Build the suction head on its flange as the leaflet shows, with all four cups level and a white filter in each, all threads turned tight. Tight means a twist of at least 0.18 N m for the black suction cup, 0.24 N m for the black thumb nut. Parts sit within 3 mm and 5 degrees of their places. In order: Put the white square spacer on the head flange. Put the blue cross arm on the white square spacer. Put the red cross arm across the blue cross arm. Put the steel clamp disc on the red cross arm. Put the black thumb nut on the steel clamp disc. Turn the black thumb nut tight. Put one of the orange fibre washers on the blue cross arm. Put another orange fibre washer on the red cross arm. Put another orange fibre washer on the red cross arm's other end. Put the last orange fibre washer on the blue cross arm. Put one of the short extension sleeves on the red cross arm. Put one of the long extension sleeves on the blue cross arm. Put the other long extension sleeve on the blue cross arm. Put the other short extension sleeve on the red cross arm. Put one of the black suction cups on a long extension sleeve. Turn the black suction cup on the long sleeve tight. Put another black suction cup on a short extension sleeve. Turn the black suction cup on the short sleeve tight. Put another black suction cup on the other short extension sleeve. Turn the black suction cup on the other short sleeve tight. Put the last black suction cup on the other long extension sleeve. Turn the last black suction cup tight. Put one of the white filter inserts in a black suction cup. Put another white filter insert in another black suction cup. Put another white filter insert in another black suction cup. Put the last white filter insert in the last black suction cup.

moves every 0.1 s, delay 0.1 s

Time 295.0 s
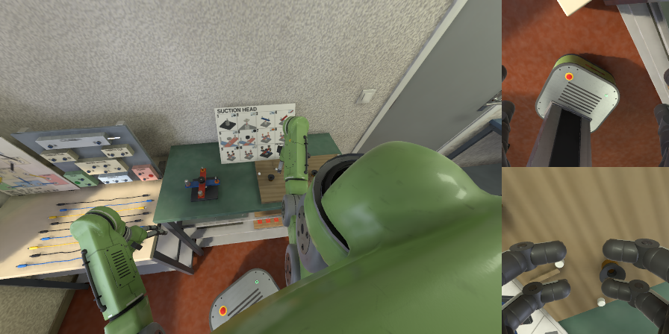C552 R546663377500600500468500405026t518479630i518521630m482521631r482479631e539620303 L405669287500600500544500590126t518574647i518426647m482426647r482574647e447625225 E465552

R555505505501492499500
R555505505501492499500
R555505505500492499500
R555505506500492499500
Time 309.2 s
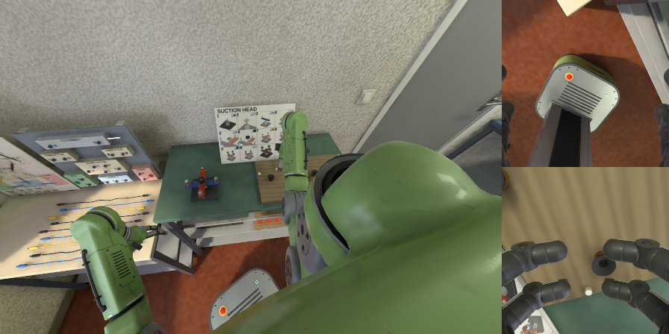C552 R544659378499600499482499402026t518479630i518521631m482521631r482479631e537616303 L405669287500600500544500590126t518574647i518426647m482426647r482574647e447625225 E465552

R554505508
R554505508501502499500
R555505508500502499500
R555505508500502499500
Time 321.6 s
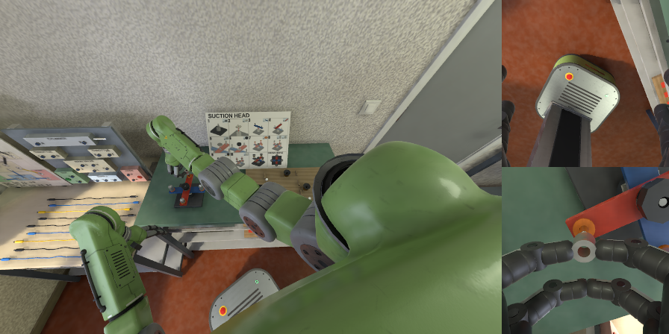C552 R422660370500600500463500407012t518486631i518514630m482507631r482495631e481600318 L405669287500600500544500590126t518574647i518426647m482426647r482574647e448625224 E465552

R502499499
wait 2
R502500499
R502503499
R502507499t500507496i500492497r500509494
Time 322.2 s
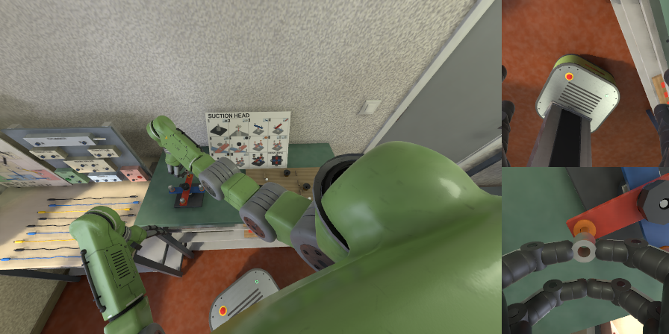C552 R423660370500600500463500407012t518486631i518514630m482507631r482495631e481600318 L405669287500600500544500590126t518574647i518426647m482426647r482574647e448625224 E465552

R501509499
R501510499
R501510499500500500500
R502509499
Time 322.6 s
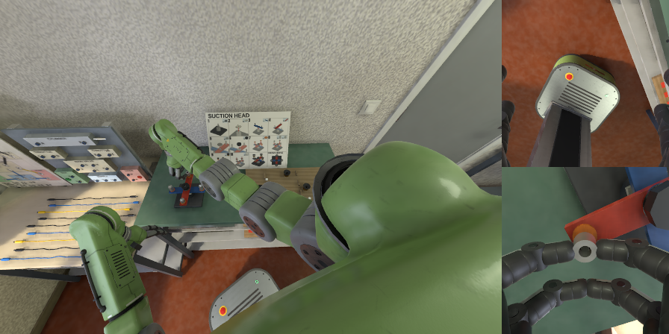C552 R423664370500600500463500407012t518486630i518514631m482507631r482495631e481601318 L405669287500600500544500590126t518574647i518426647m482426647r482574647e447625224 E465552

R502507499
R501504499
hold
Rt500506497i500491495
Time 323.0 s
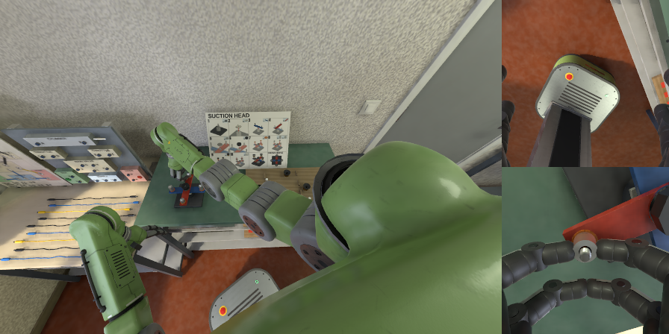C552 R423667370500600500463500407012t518486630i518514631m482507631r482495631e481602318 L405669287500600500544500590126t518574647i518426647m482426647r482574647e447625224 E465552

hold
hold
hold
R502499499
R503499500
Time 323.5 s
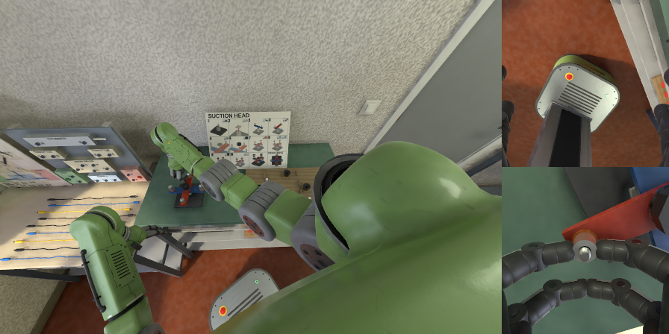C552 R423667370500600500463500407012t518486630i518514631m482507631r482495631e481602318 L405669287500600500544500590126t518574647i518426647m482426647r482574647e448625224 E465552

hold
hold
Rt500504498i500493497m500493496r500507496
Rt500501499i500498499m500497499r500503499
Rt500499500i500501500m500501500r500499500
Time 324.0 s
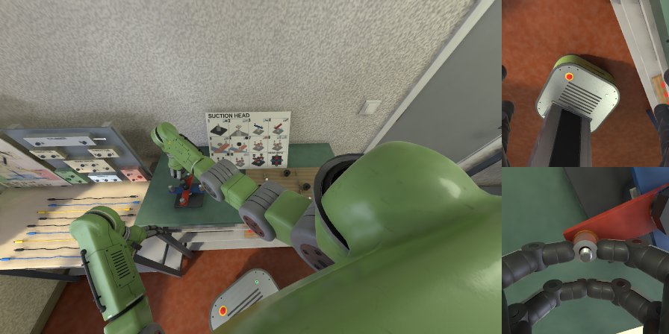C552 R423667370500600500463500407012t518486630i518515631m482507631r482495631e481602318 L406669287500600500544500590126t518574647i518426647m482426647r482574647e448625224 E465552

Rt500499500i500501500r500499500
Rt500498500i500501500m500502500r500498500
Rt500497500i500502500m500502500r500498500
Rt500495500i500505500m500507500r500493500
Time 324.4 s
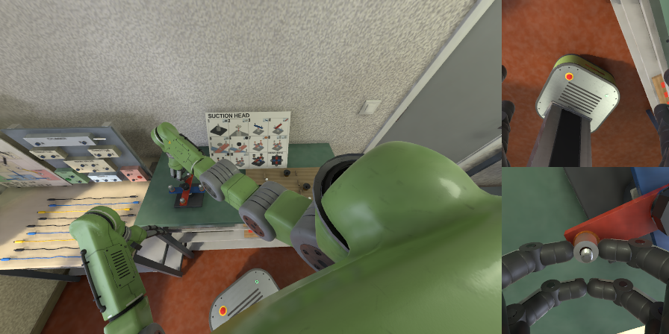C552 R423667370500600500463500407016t518484631i518517631m482509631r482493632e481602318 L405669287500600500544500590126t518574647i518426647m482426647r482574647e448625224 E465552

Rt500495500i500506499m500510499r500488499
Rt500499500i500503499
Ri500500499m500505500
Ri500497500
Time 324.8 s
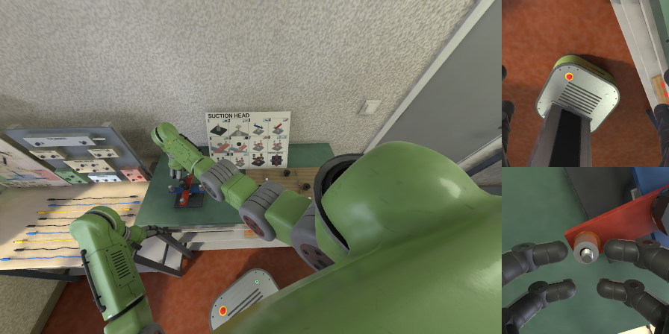C552 R423667370500600500463500407025t518480631i518522630m482518630r482482631e481602318 L405669287500600500544500590126t518574647i518426647m482426647r482574647e447625224 E465552

hold
hold
hold
R503490498
R505480498t501497500i500503500m500503500r500497500
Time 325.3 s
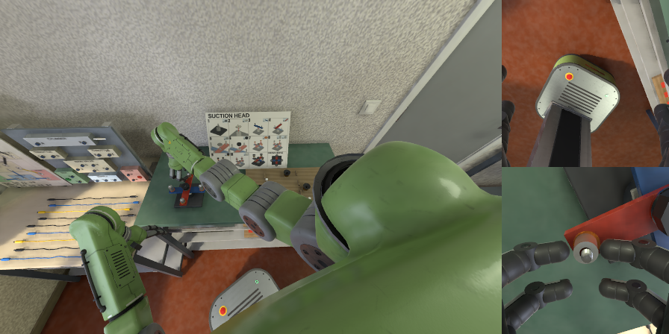C552 R423667370500600500463500407022t518481631i518519630m482519631r482481631e481602318 L405669287500600500544500590126t518574647i518426647m482426647r482574647e448625224 E465552

R514475497500498500500t501496500i500504500m500504500
R526477495500496500500r500497500
R541484493499494499500t500499500
R551493492499492499500
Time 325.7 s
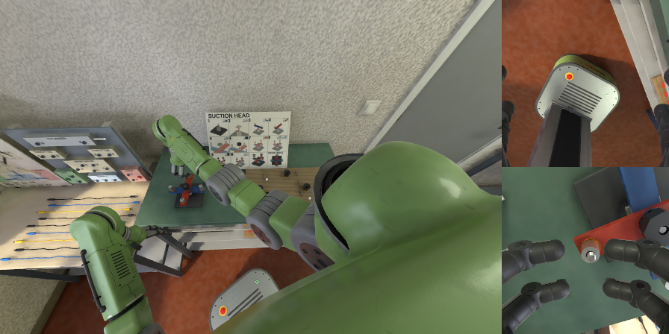C552 R430658369499600501466501406029t519477631i518522631m482522631r482478631e486604316 L406669287500600500544500590126t518574647i518426647m482426647r482574647e448625224 E465552

R556501492499491499500
R557506491499491499500
R556508491499492499500
R556509491499492499500
